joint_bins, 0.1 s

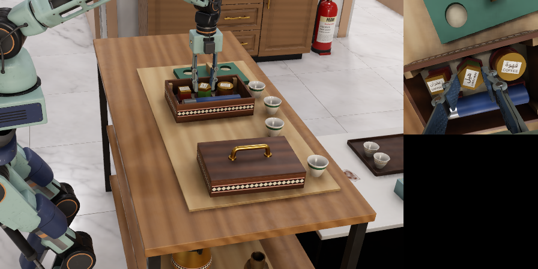R joints 18 60 44 77 -44 61 -51, 626 69 73, 0 -1 -100, 99 -11 0, 43. Torso joints 349. Base. Camera -19 -1404 897, 34 77 -54, 93 -38 4

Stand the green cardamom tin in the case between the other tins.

128 129 128 128 128 128 128 62 128 128 128 128
